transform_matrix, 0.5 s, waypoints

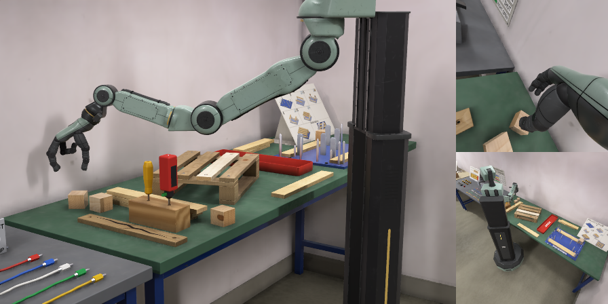R 862 -194 1005, 1 0 -100, 99 -15 1, 70, tips 20 11 148, 31 101 150, 8 101 150, -13 48 79. Base. Camera 673 1958 1496, -15 -97 -21, -99 16 0
matrix: 0.147 0.989 0.006 0.862 0.989 -0.147 0.001 -0.194 0.002 0.006 -1.000 1.005; gripper: 0.070; thumb: 0.020 0.011 0.148; index: 0.031 0.101 0.150; middle: 0.008 0.101 0.150; ring: -0.013 0.048 0.079
base: 0.000 0.000 0.000

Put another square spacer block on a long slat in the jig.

matrix: 0.155 0.988 0.004 0.846 0.988 -0.155 0.000 -0.235 0.001 0.004 -1.000 0.947; thumb: 0.019 0.011 0.148
